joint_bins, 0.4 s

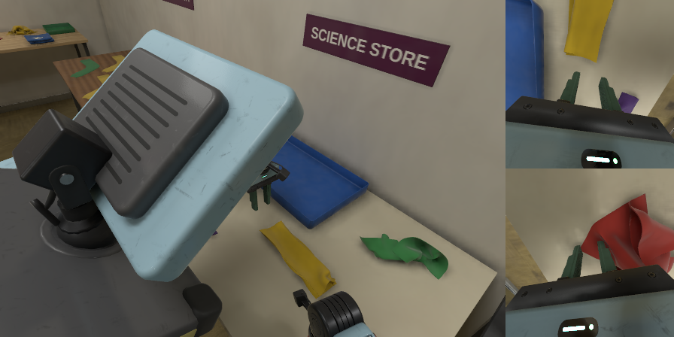R joints 102 59 -88 130 74 -85 -19, 386 -241 14, 1 1 -100, 100 0 1, 29. L joints 124 31 -95 91 98 -81 -36, 552 120 111, -1 -14 -99, -100 8 0, 35. Torso joints 360. Base. Camera 125 -311 714, 53 58 -62, 75 -66 2

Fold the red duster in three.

127 127 127 126 127 128 127 55 128 128 128 128 128 128 128 82 128 128 128 128
